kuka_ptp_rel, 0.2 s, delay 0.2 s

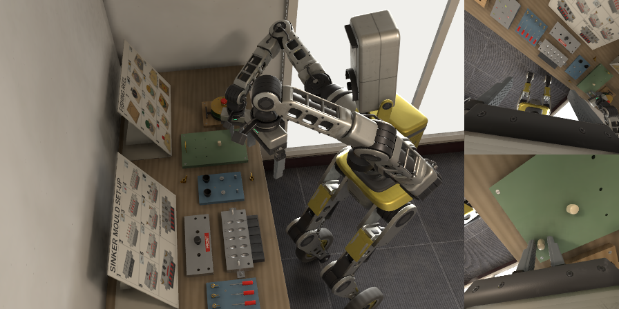R joints 60 104 -83 125 -97 68 152, 257 -433 851, 0 0 -100, 77 -64 0, 24. L joints 143 -5 -125 35 -30 115 -144, 446 40 1303, 0 0 -100, 0 -100 0, 110. Torso joints 388. Base. Camera 861 649 2166, -31 -58 -76, -86 50 -3

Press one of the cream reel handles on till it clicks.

R: GRIP(0.0)
L: PTP_REL {A1 -0.02, A2 -0.03, A3 0.00, A4 -0.05, A5 -0.01, A6 0.02, A7 -0.01}
